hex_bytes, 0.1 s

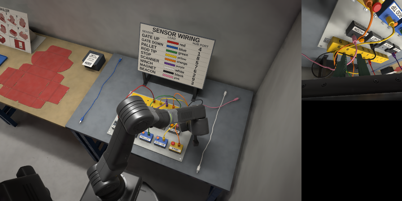R 103 1144 595, -23 82 53, -96 -9 -28, 23. Base. Camera 2116, -5 84 54, 100 6 0

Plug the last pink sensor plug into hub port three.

7707A676F8557FBA34C44800800800
